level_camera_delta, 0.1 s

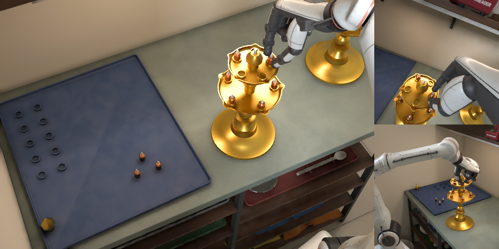R 191 872 804, -29 96 -6, -36 -5 93, 8, tips 21 42 176, 24 80 178, 9 63 92, -15 60 82, -31 59 74. Base. Camera 1182, 0 82 57, 100 1 0

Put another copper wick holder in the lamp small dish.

R500500500500500500504t500497500i500501500m500500499r500500500l501500500 B500500500
